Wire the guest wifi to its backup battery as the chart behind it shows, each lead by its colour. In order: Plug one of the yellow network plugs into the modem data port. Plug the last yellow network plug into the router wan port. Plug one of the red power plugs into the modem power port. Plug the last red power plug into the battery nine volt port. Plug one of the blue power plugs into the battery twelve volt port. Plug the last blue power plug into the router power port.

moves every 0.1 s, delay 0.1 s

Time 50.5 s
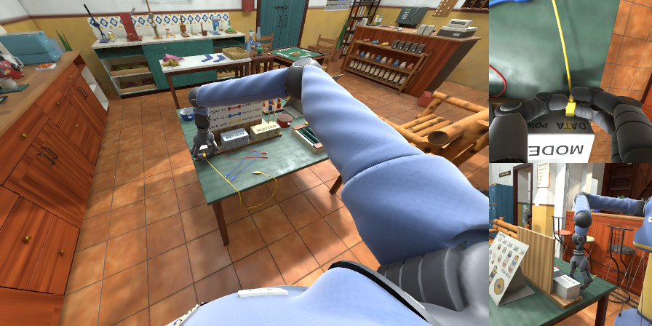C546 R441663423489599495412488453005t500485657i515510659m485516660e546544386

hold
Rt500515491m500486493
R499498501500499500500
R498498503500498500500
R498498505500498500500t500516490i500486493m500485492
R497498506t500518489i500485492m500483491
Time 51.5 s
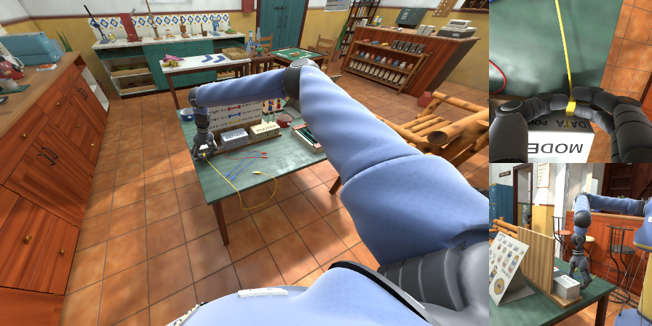C546 R440663425489599494414488450005t500486657i515511659m485516660e543544387

hold
R499500500
R500499500
hold
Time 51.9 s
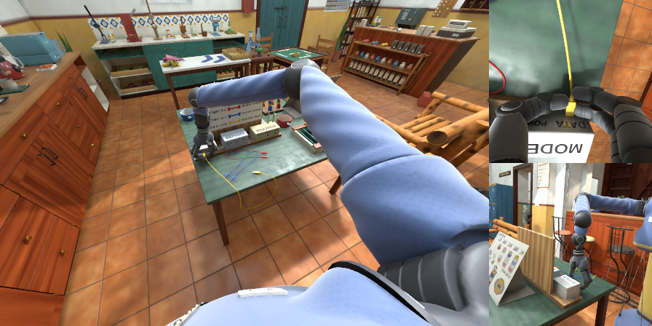C546 R440664424489599495414488451005t500486657i515511659m485515660e544545386

hold
hold
hold
R500497501
R500497500t500518489
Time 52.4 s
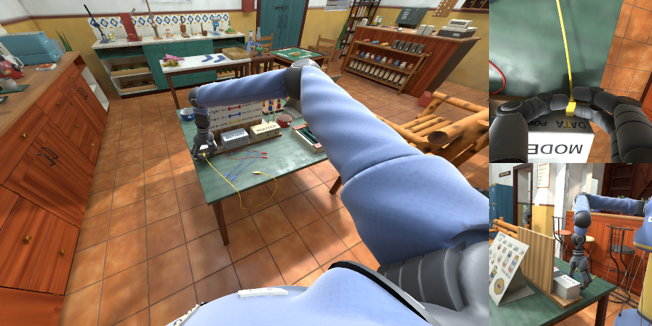C546 R441663424489599494414488451005t500486657i515511659m485516660e545544386

Rt500512493i500490494m500488494
R500498499t500500498i500501498m500498497
Rt500492502i500509501m500505500
Rt500491502i500511501m500506500
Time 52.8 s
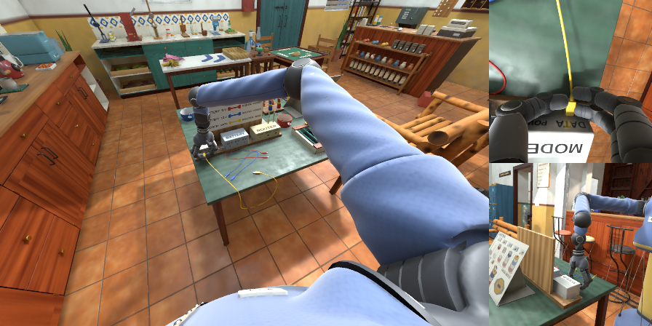C546 R441663423489599494414488451007t500485657i515513659m485517660e545544386

Rt500491502i500511501m500506500
Rt500496500i500505500m500503500
Rt500499499i500501500m500501500
Ri500499500
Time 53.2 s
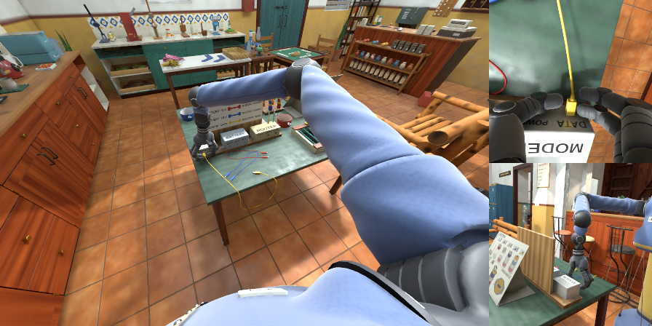C546 R441663423489599494414488451023t500477659i515522660m485522660e545544386

Rt500501500
Ri500499500
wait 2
R500494498
R501489497
R503481493
R507475488501499500500t500499500i500501500
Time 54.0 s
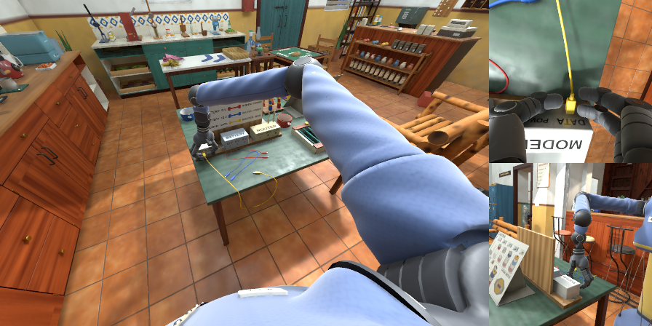C546 R441660423489599494414488451023t500477659i515522660m485522660e547542386

R518475486501495500500
R529481485501491499500
R539490485501487499500e534487498
R545497486502484499500e539489497
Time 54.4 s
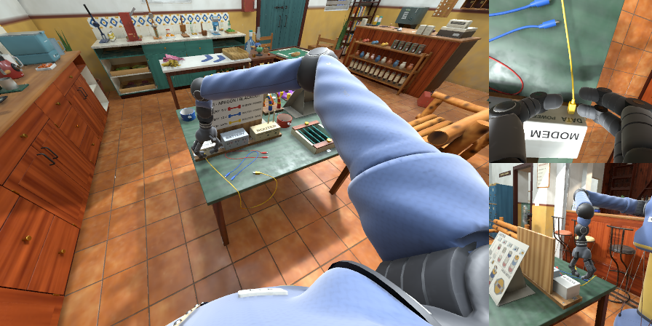C546 R451651417490599496419489442024t500476659i515523660m485522660e560535385

R549502487502482499500e539493496
R549502487502482498500e540492494
R548502487502483498500e538493493
R547501487501483498500e538493492
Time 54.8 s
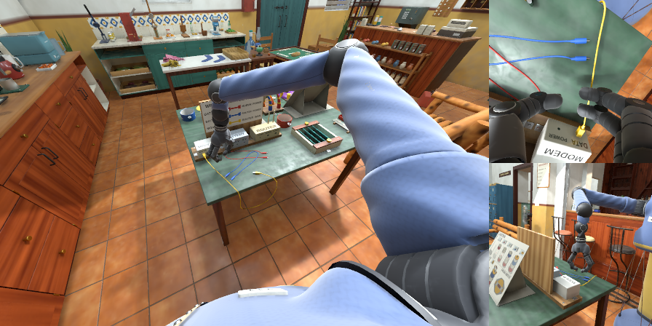C546 R472652411493600498437494423024t500476659i515523660m485522660e579530382

R547501488501483498500
R548502487501483498500
R549502487501483498500
R548501488501483498500e537494487
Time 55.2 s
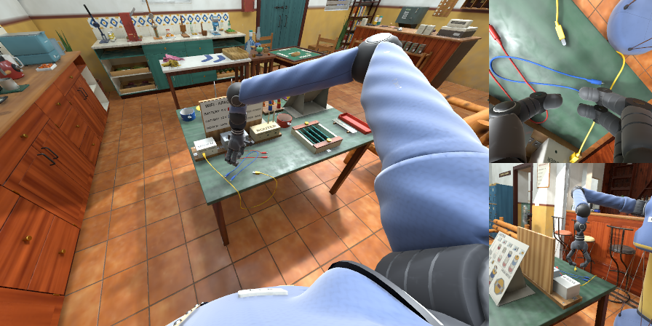C546 R493653406495600499459497409024t500476659i515523660m485522660e597528377

R547502488501483497500
R544504488501484497500
R534511490501487498500
R522516493501492499500
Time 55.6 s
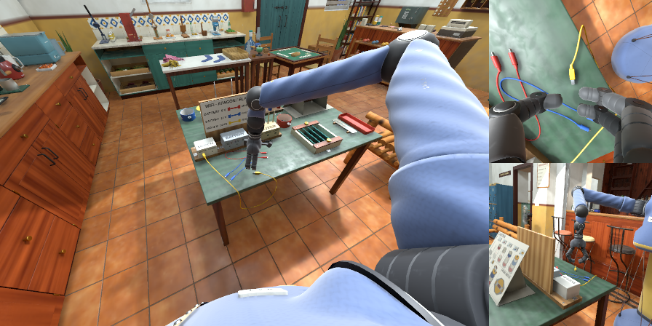C546 R513656401498600500483500401024t500476659i515523660m485522660e610527371

R511516496500496499500
R503512498
R499506499
R499501499
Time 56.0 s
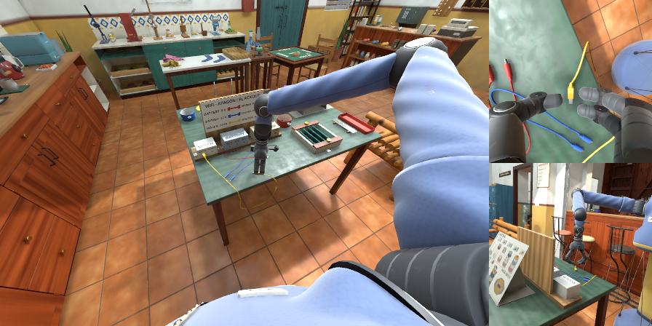C546 R518663400499600500489500401024t500476659i515523660m485522660e612530371

hold
hold
R498502500498499500500t500505500i500495500m500495500
R497506502495499500500e493505504
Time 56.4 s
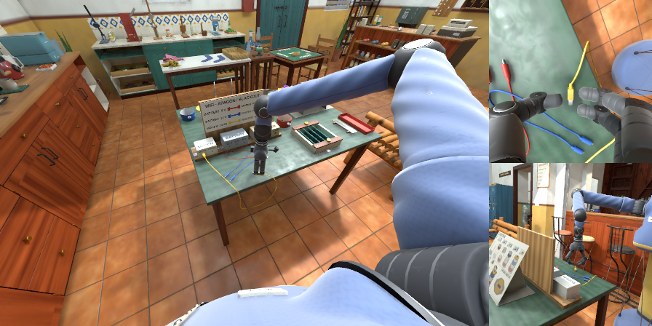C546 R518663400499600500489500401024t500476659i515523660m485522660e611531372

R496511503492499500500t500505500i500495500m500495500e489507506
R496513503492499500500t500503500i500495500m500495500e487511507
R498512501495499500500t500503500i500495500m500495500e491509505
R499509500t500503500e495508503
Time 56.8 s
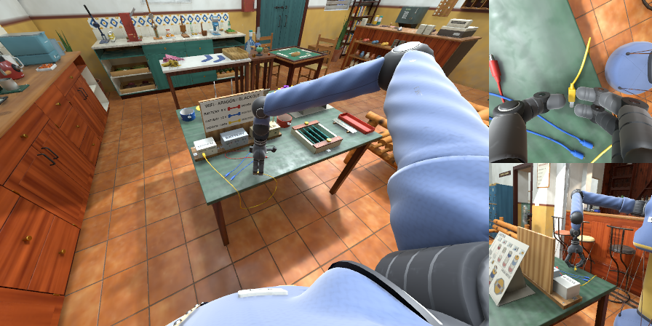C546 R517668401499599489490489401012t500482659i515516660m485516660e607533374

R500505499500500500500t500501500i500500501m500499500
R499501498t500504497i500496498m500496498
R499501499t500509494i500492496m500492496
Rt500513492i500488495m500488495
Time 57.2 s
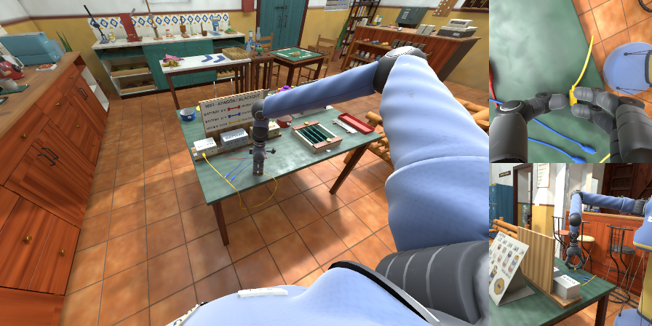C546 R516671401499599488491488401004t500485657i515512659m485512659e606535375

Rt500510495i500491496m500492496
Rt500494505i500506504m500507504
hold
hold
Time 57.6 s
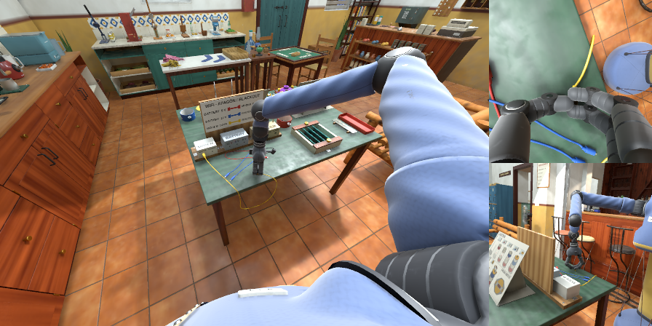C546 R516671401499599488491488401000t500490655i515507657m485508657e606535374

R500497498t500492502i500511503m500511503
R500495498i500511502m500510502
R500494499i500510501m500509501
R499495499i500502500m500502500
